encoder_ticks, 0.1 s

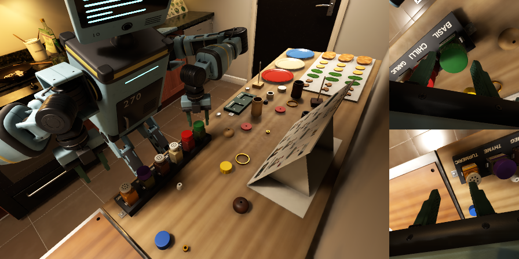R joints 111 81 -64 131 -77 106 -121, 346 -365 1033, 0 1 -100, 14 99 1, 49. L joints 123 24 -95 118 -85 85 -138, 385 51 952, 1 0 -100, 78 62 0, 58. Torso joints 412. Base. Camera 843 -455 1479, -53 56 -64, 77 62 -10
3307,2972,1320,3537,1177,3249,673,49,3451,2321,972,3395,1077,3017,481,58,412,0,0,2048

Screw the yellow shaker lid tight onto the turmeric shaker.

3293,2881,1311,3524,1148,3244,699,50,3481,2363,1002,3420,1121,3045,503,58,412,0,0,2048
